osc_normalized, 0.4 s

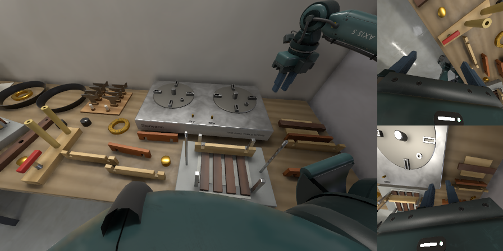R 433 -477 1019, 0 -1 -100, -8 -100 0, 27. L 451 430 1037, 0 0 -100, 32 -95 0, 110. Base. Head -18 48. Camera 104 -24 1317, 64 -21 -74, -31 -95 0

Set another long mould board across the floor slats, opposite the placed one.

[-0.061, 0.575, -0.056, -0.002, 0.000, 0.301, 0.50, 0.000, 0.000, 0.000, 0.000, 0.000, 0.000, -1.00, 0.000, 0.000, 0.000, 0.000, 0.000]
